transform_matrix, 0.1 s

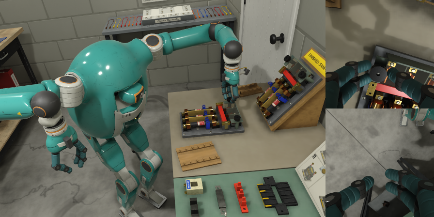R 330 -405 173, 0 0 -100, -5 100 0, 17, tips 0 -17 145, 12 16 146, -12 16 147. L 474 293 76, 0 0 -100, 84 -54 0, 23, tips 0 20 144, 12 -21 146, -12 -19 147. Base. Camera 965 -595 772, -59 56 -59, 74 66 -11
right matrix: -0.999 -0.049 -0.002 0.330 -0.049 0.999 0.000 -0.405 0.002 0.000 -1.000 0.173; gripper: 0.017; thumb: 0.000 -0.017 0.145; index: 0.012 0.016 0.146; middle: -0.012 0.016 0.147
left matrix: 0.540 0.842 -0.004 0.474 0.842 -0.540 0.002 0.293 -0.001 -0.004 -1.000 0.076; gripper: 0.023; thumb: 0.000 0.020 0.144; index: 0.012 -0.021 0.146; middle: -0.012 -0.019 0.147
base: 0.000 0.000 0.000

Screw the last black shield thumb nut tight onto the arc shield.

right gripper: 0.016
left matrix: 0.253 0.967 -0.004 0.474 0.967 -0.253 0.000 0.294 -0.001 -0.004 -1.000 0.077; gripper: 0.025; thumb: 0.000 0.022 0.143; index: 0.012 -0.022 0.146; middle: -0.012 -0.020 0.146
